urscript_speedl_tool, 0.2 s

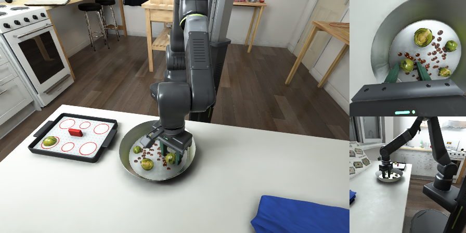R 1 461 332, 0 100 0, -80 0 60, 47. Camera 1280, 2 66 75, 100 -3 0

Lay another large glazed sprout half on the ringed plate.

speedl(in_tool([0.002, -0.003, 0.003, -0.01, -0.01, 0.00]), a=5)
rq_move(238)
